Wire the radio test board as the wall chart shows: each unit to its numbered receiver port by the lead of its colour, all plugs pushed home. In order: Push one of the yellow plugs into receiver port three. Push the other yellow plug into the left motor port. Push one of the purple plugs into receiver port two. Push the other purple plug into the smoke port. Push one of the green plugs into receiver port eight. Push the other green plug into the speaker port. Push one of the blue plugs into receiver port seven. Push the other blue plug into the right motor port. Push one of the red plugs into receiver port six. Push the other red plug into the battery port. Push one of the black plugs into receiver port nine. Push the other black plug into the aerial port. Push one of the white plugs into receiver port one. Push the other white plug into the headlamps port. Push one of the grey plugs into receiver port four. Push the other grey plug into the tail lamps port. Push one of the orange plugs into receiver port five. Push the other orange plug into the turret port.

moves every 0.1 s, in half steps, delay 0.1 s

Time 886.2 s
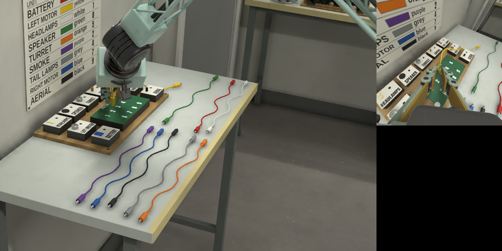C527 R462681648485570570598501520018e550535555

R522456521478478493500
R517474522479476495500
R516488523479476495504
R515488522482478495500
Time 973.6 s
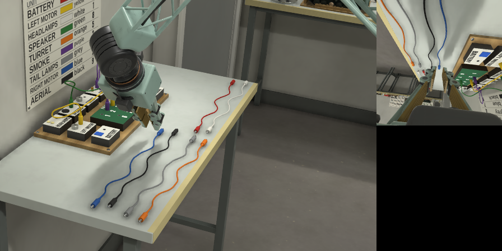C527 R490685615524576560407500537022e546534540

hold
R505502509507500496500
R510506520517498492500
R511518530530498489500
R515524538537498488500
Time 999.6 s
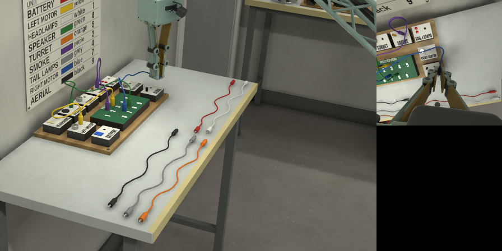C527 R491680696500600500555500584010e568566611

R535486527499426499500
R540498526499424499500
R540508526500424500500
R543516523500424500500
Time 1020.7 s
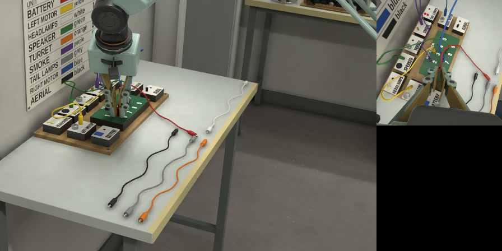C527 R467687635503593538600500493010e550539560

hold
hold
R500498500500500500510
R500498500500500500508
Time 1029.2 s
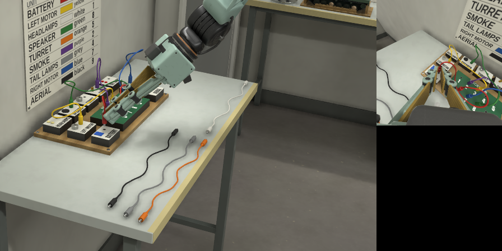C527 R465684617431570481473500596010e576530585

R500516500
R500514500
R500514500
R500518500
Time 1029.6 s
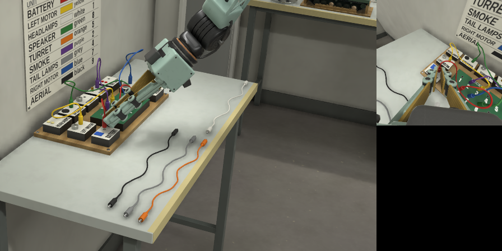C527 R465686617431570481473500596010e575532586

R500520500
R500522500
R500522500502500496500
R500516500
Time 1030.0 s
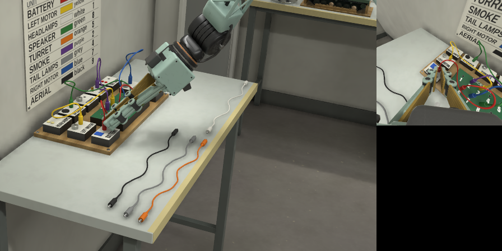C527 R465688618430569481473500596010e574533587

R499514499
R499506499
R499498499
hold
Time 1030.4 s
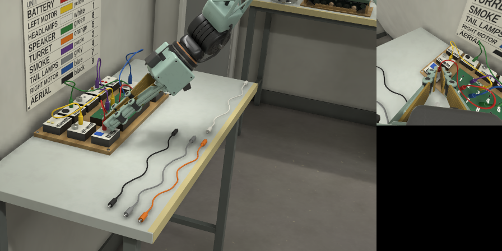C527 R465688617432571481473500596010e574533587

R500498500
hold
hold
R500498500499498499510
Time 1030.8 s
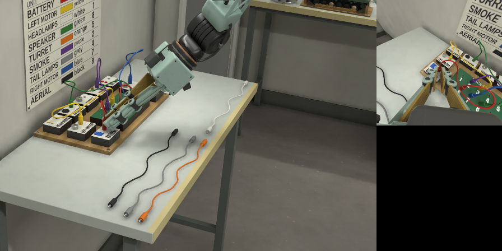C527 R465688617431570482473499596010e574532586

R500498500500500500508
hold
hold
R507490502
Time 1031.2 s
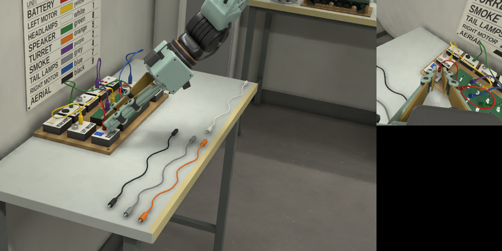C527 R465688617432571481473500596018e574532586

R518472505
R535448509
R549430512
R552422510502500490500
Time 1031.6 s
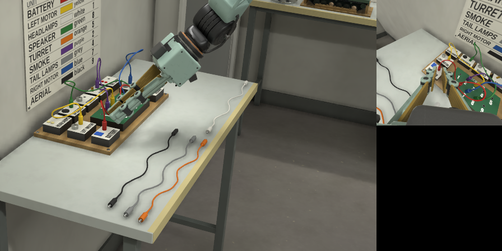C527 R472678619431570482474499596018e581525584

R544432501504500478500
R530444492506502471504
R519462485507510469500
R511474476507516469500
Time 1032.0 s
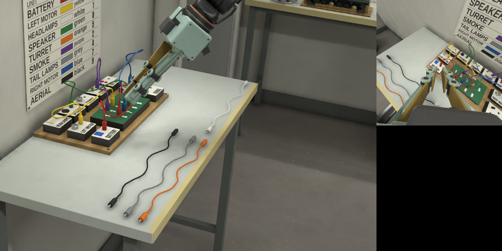C527 R479666618443581487477500597021e588513573

R503484470506518471500
R501488472504522475500
R501492472504524478500
R499494472502524479500
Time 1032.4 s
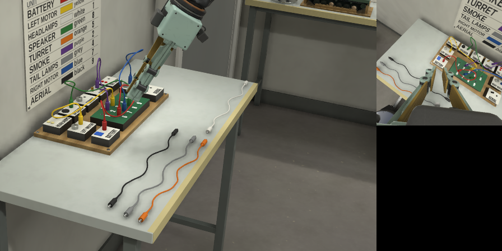C527 R480663612457590496492500600022e587508562

R496496471501524477500
R494498473501526477500
R496500471500528479500
R494498470498530477500
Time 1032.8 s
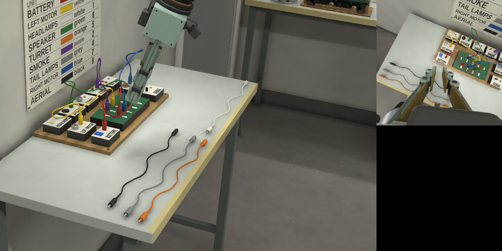C527 R480662606470595503511500599022e582507555

R496500466497534476500
R493500463494540473500
R494500457492546470500
R492502453486552467500
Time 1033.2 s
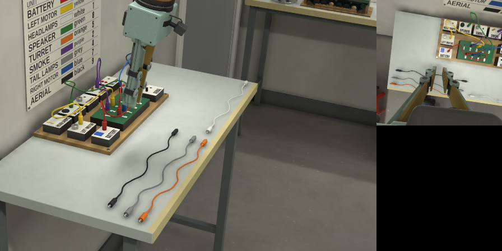C527 R479662598489599504539500592022e574511550

R493502447480558466500
R494504446476562468500
R495506447472562469500
R497510449467562473500
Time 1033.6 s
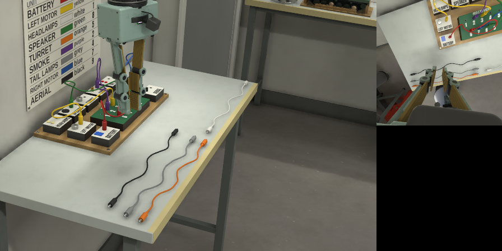C527 R478662588508599492571500570022e565518550

R500514449464564478500
R501518448461564484500
R504524448458564489500
R507530448456566494500
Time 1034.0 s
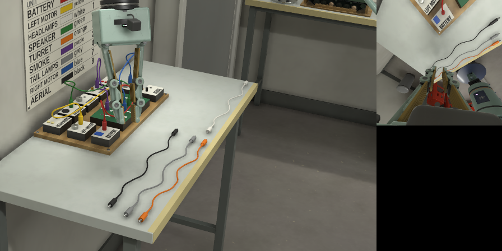C527 R478666576511591461597499525022e558529560

R508534447459568499500
R507540445464564503500
R507552448473556506500
R506562459481544506500
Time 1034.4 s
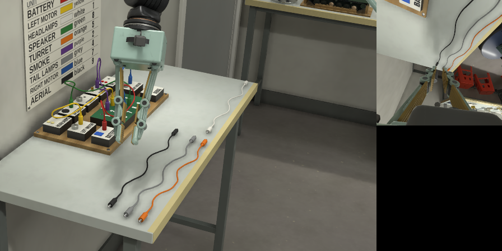C527 R480675565489579440598499481022e563529568

R505560476490526504500
R502548493
R500530500
R500518500
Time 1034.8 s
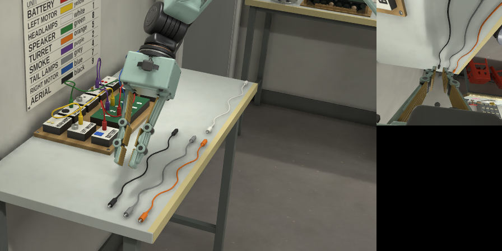C527 R480684562481576438595500470022e563531570

hold
hold
hold
R498502489493502504500
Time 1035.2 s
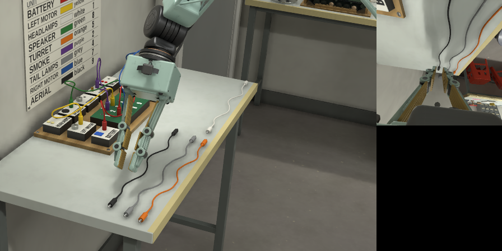C527 R480686562481576438595500470022e562532571

R494506476481502506500
R489516464471502510500
R485522457463502512500
R484530455458504514500
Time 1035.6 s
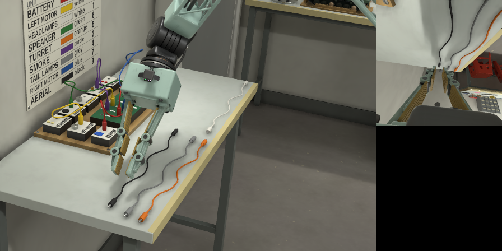C527 R478688555476564427595500469022e558541576

R485534457458504514500
R489538467464504514500
R494538478470502511500
R498530491480502508500
